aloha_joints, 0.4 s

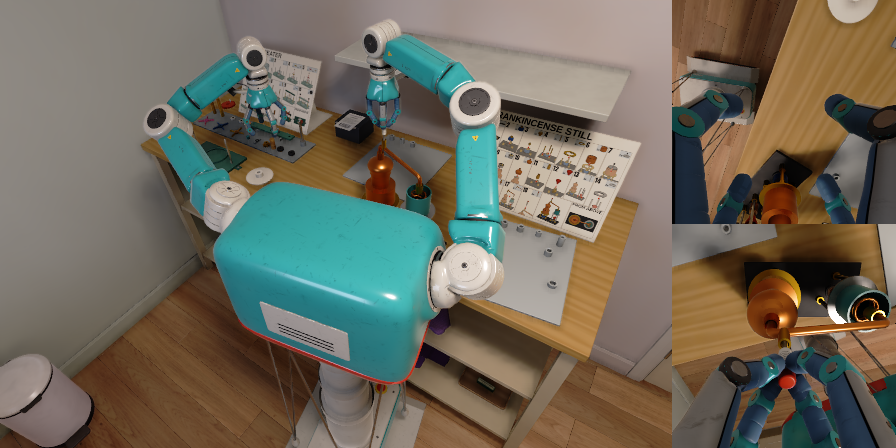R joints 125 19 -79 56 -59 103 48, 434 36 1226, 0 -3 -100, -95 -31 1, 6, tips 0 -8 124, 11 0 124, 0 11 124, -8 0 123. L joints 80 84 -44 104 -71 115 100, 393 382 1177, 0 0 -100, 57 82 0, 80, tips 0 47 123, 47 0 123, 0 -46 123, -47 0 123. Torso joints 454. Base. Camera -469 -287 1798, 63 35 -70, 41 -91 -8
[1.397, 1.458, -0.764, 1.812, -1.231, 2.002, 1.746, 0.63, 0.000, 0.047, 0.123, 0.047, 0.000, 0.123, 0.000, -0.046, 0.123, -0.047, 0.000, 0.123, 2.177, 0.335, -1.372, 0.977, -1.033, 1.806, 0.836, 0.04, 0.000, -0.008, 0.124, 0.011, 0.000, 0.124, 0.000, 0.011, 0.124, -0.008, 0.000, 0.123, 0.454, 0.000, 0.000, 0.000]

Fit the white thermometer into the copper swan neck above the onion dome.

[1.397, 1.458, -0.765, 1.811, -1.231, 2.003, 1.746, 0.63, 0.000, 0.047, 0.123, 0.047, 0.000, 0.123, 0.000, -0.047, 0.123, -0.046, 0.000, 0.123, 2.160, 0.342, -1.377, 1.012, -1.039, 1.781, 0.852, 0.00, 0.001, 0.005, 0.116, -0.010, 0.001, 0.111, 0.004, -0.009, 0.112, 0.007, 0.001, 0.114, 0.454, 0.000, 0.000, 0.000]
